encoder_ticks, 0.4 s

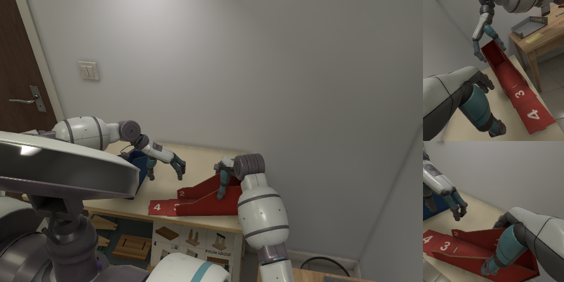R joints 44 19 -28 99 39 -75 20, 727 -18 955, -8 30 -95, 94 33 3, 86, tips 21 2 155, 30 107 155, 6 108 154. L joints 84 52 -88 87 109 -45 -48, 719 212 928, 2 -6 -100, -36 93 -6, 94, tips 21 0 153, 30 -115 155, 6 -115 155. Torso joints 543. Base. Camera -170 -314 1913, 74 27 -62, 34 -94 0
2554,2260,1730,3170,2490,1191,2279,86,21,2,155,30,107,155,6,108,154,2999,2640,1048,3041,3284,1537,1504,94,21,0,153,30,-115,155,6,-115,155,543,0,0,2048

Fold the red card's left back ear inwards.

2554,2258,1727,3162,2487,1192,2278,70,22,22,157,29,94,155,6,103,154,2993,2637,1052,3026,3287,1526,1476,95,21,0,153,30,-115,155,6,-115,155,541,0,0,2048
